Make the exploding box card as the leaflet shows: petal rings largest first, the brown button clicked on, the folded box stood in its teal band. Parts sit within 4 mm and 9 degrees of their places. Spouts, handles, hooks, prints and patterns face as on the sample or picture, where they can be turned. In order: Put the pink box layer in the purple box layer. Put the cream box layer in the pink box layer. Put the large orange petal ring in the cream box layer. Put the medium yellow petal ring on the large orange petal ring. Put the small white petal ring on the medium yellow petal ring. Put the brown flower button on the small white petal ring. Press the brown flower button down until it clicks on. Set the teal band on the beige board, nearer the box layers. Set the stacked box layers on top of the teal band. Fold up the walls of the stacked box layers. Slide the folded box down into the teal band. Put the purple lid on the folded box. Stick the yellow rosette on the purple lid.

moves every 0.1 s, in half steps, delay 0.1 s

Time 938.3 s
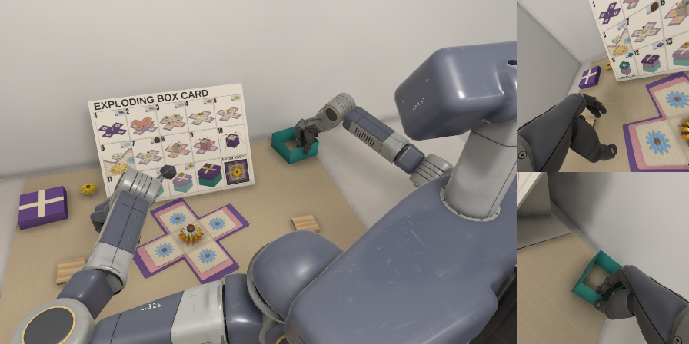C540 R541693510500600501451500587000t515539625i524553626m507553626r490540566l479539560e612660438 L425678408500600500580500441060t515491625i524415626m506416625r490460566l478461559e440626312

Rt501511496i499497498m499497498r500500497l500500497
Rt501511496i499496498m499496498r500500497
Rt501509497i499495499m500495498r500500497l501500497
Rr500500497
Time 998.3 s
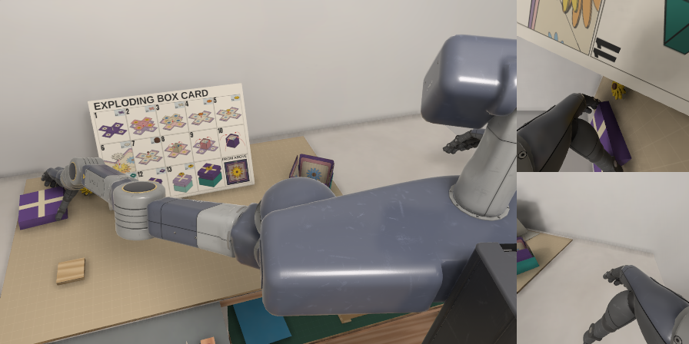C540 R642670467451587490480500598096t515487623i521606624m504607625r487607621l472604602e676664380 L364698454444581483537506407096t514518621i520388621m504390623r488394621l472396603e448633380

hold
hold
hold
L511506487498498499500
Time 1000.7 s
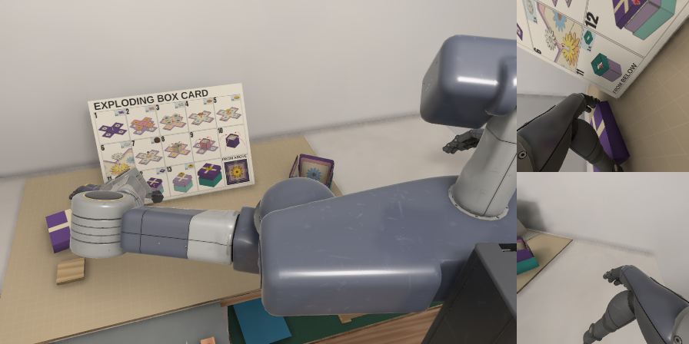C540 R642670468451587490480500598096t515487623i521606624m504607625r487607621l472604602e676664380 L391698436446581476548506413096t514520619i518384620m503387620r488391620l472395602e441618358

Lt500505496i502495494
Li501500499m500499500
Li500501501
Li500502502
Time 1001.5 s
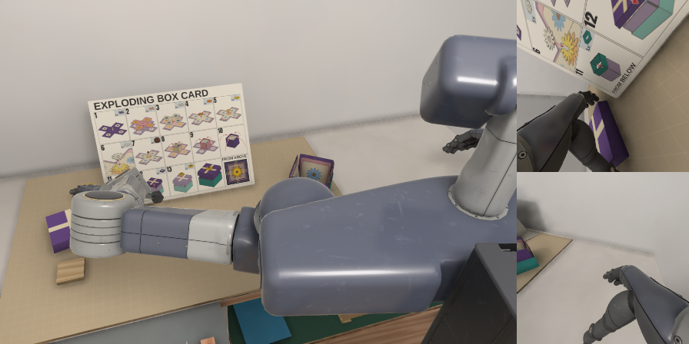C540 R642670467451587490480500598096t515487623i521606624m504607625r487607621l472604602e676664380 L391698436446581475548505412096t514527614i521380615m504380616r488379612l472383592e441617358

hold
L501500498
hold
hold
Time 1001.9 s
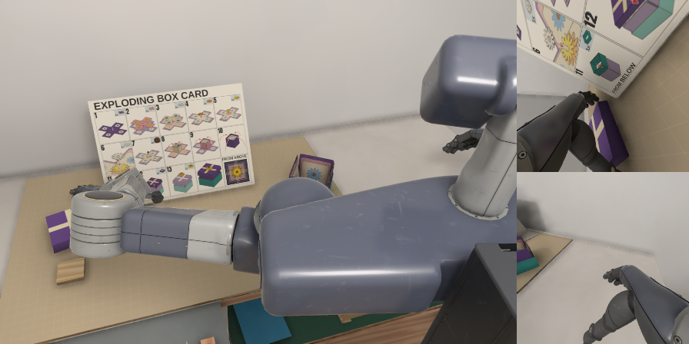C540 R642670467451587490480500598096t515487623i521606624m504607625r487607621l472604602e676664380 L391698436446581476548505412096t515526614i521380615m504380616r488379612l472383592e441618358

hold
L497498497502500493500
L495496495505500488500
L489490491509500479500
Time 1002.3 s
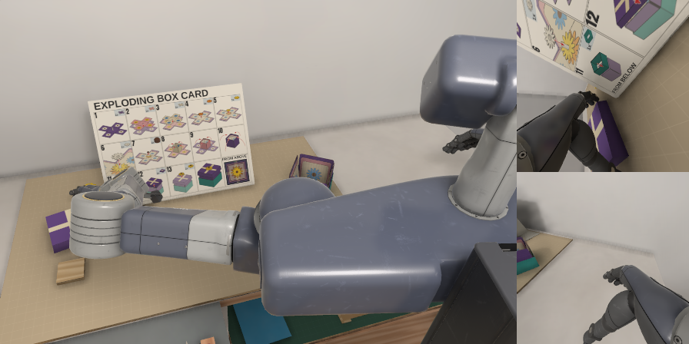C540 R642670468451587490480500598096t515487623i521606624m504607625r487607621l472604602e676664380 L391698436449583476548505413096t515526614i521380615m504380616r488379612l472383592e441617357

L486486487513500472500
L482484486516500469500
L482486488518500466500
L480486489518500466500
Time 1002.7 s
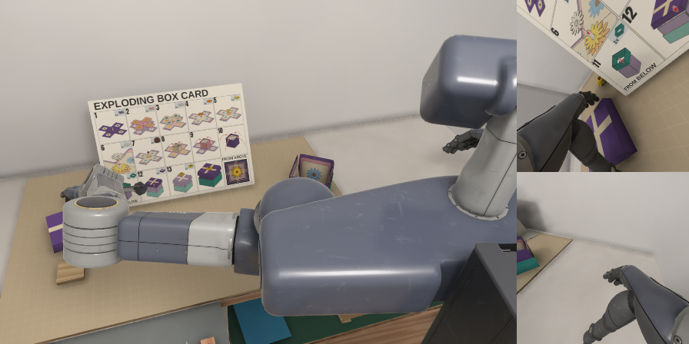C540 R642670467451587490480500598096t515487623i521606624m504607625r487607621l472604602e676664380 L388697434465592483549503413096t515526614i521380615m504380616r488379612l472383592e440616352

L482488488518500466500
L484488488516500467500
L485490490514500469500
L489492491512500476500
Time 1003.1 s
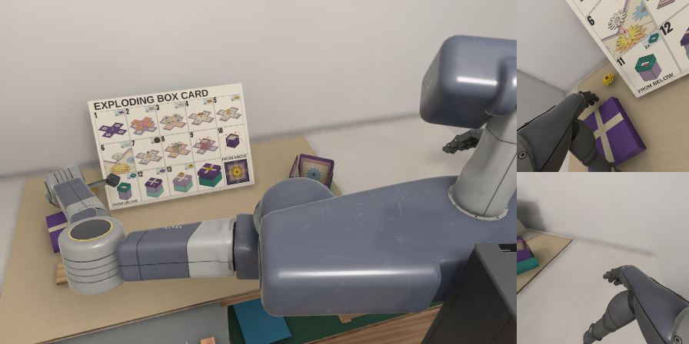C540 R642670467451587490480500598096t515487623i521606624m504607625r487607621l472604602e676664380 L385694432493600497550501413096t515526614i521380615m504380616r488379612l472383592e440623347

L494494493510500483500
L496494495506500490500
hold
hold
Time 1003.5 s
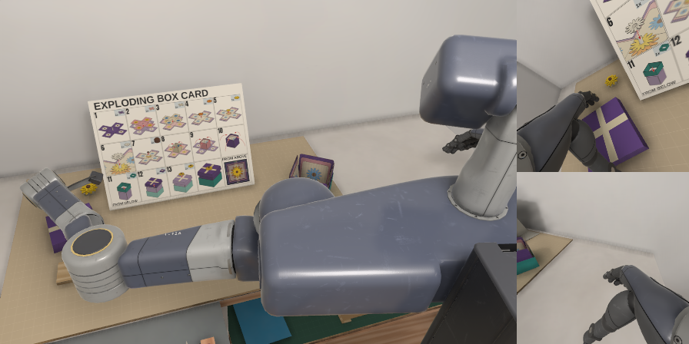C540 R642670467451587490480500598096t515487623i521606624m504607625r487607621l472604602e676664380 L383693431504600502550500413096t515526614i521380615m504380616r488379612l472383592e441629347

L501498498500500500500
hold
hold
hold
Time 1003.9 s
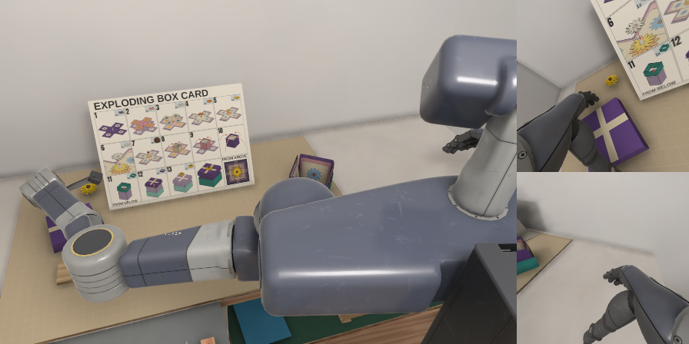C540 R642670467451587490480500598096t515487623i521606624m504607625r487607621l472604602e676664380 L383693431504600502550500413096t515526614i521380615m504380616r488379612l472383592e441629347

L501512498
L499524498e502510508
L499526498e502512508
L499522498502500499500e500512508
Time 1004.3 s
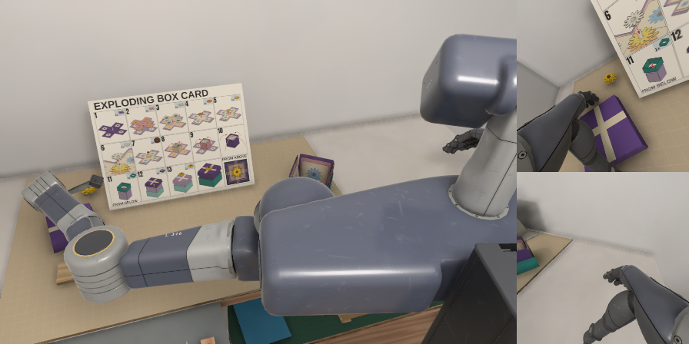C540 R642670467451587490480500598096t515487623i521606624m504607625r487607621l472604602e676664380 L383696431504600502550500413096t515526614i521380615m504380616r488379612l472383592e441630348

L500512500e502510506
L502502499
hold
Lt500497502i500505503m500503503r500503503l500504504
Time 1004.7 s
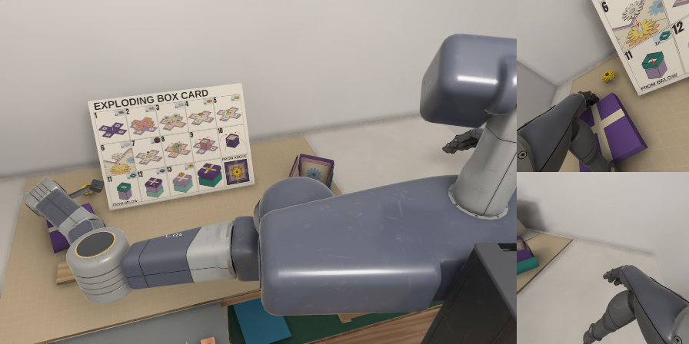C540 R642670467451587490480500598096t515487623i521606624m504607625r487607621l472604602e676663380 L383699431505600503550500413096t515526614i521380615m504380616r488379612l472383592e441632348

Lt500495503m500504503r500504503l500505504
Li500505503m500505503r500505503l500505504
Li500504503m500505504r500505503l500505504
Lt500499501m500505503r500504503l500505504
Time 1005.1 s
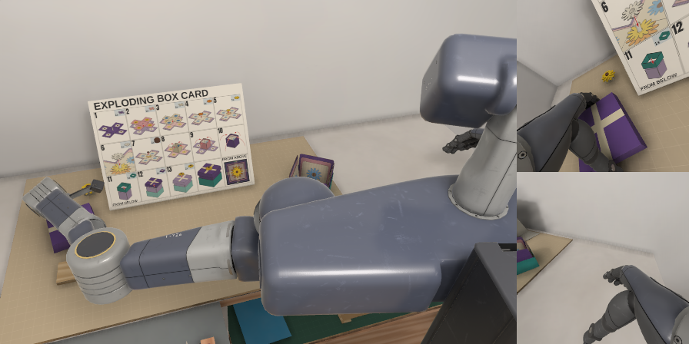C540 R642670467451587490480500598096t515487623i521606624m504607625r487607621l472604602e676664380 L383699431505600503550500413096t515522617i521386619m504384620r488384616l472388597e441632348

Lt500499501i500504503m500505503r500504503l500505504
Lt500497502i500506503m500506503r500505503l500506504
Li500504502m500505503r500505503l500506504
Lt500497502i500501500m500505502r500505502
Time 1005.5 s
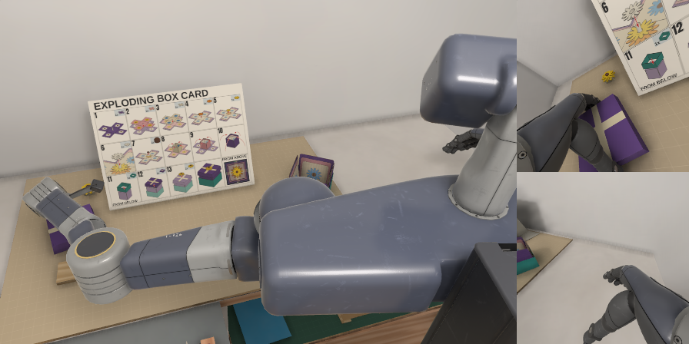C540 R642670467451587490480500598096t515487623i521606624m504607625r487607621l472604602e676664380 L383699431504600503550500413096t515520619i521390622m504391624r488389620l472395602e441632348

L501500498t500497501i500503501m500501500r500506501l500502501
Lt500493502i500505502
Lm500501500r500499500l500499500
Lm500502500r500504501
